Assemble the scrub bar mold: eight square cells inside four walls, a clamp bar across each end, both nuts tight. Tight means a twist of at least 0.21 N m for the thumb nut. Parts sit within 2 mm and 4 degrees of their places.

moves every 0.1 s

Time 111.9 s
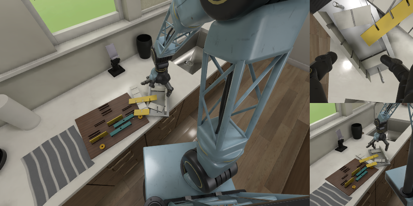C557 R510657378502600505422498562093t500435676i530619662m500551678r470620661e530503299

R484496499501518497500t500509500m500488490
R484498498500518497500t500510500m500489486
R483499498500519498500t500510500m500496492
R482502498500519498500t500510499m500496492
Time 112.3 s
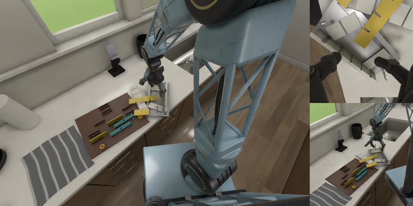C557 R503655378508600505441501581069t500445676i530619662m500537665r470620661e525504299

R482504498500519499500t500510494m500497495
R481506498500519500500t500511489
R481507499500519500500t500511485
R482510498500517500500t500510490m500497498
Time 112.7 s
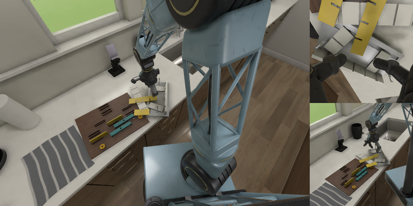C557 R496657377510599502465501594052t500459667i530619662m500534660r470620661e519506301

R483513498500516500500t500510499i500503498m500488495r500502498
R484514499500516501500t500498501i500506495m500501500r500505496e480508507
R485514499500515501500t500499496m500503501e480509507
R490517499500511500500t500498495r500505496
